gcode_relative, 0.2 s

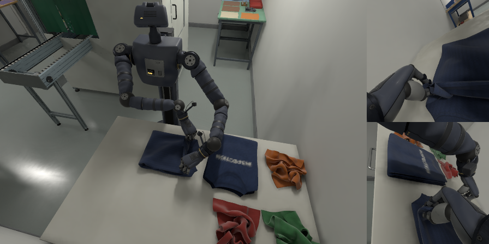R 399 297 874, 3 3 -100, 67 74 4, 1, tips 12 36 125, 22 52 126, 3 53 127, -13 50 122, -28 49 110. L 611 297 872, 17 -24 -95, -57 76 -30, 0, tips 17 -39 126, 23 -53 126, 10 -54 128, -13 -47 122, -28 -48 109. Base. Camera 1049 395 1767, -64 -15 -75, -22 98 -1

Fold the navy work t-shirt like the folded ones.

T1 G91 G1 X-0.8 Y2.6 Z-8.6 A0.0 B0.0 C0.0 S0.0
T2 G91 G1 X0.3 Y2.5 Z-8.9 A-1.4 B-0.9 C-1.3 S0.0
